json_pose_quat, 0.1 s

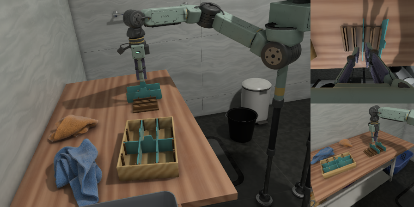R 754 -196 127, 0 1 -100, -12 -99 -1, 16. Camera 872 850 517, -14 -88 -45, -97 20 -10
{"arm": {"position": [0.754, -0.196, 0.127], "rotation": [0.004, -0.998, 0.060, 0.001], "gripper": 0.016}}

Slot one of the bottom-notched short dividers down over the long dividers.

{"arm": {"position": [0.753, -0.197, 0.119], "rotation": [0.002, -0.998, 0.065, 0.001]}}
